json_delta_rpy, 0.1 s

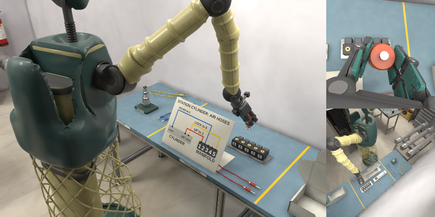R 475 -735 272, 48 -35 -81, -57 -82 2, 39. Base. Camera -861 -971 1099, 75 43 -50, 48 -88 -3

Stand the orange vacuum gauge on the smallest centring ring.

{"arm": {"position": {"x": 11.6, "y": 18.9, "z": 5.0}, "rotation": {"roll": 0.0, "pitch": -0.2, "yaw": 1.9}, "grip": 0.25}}
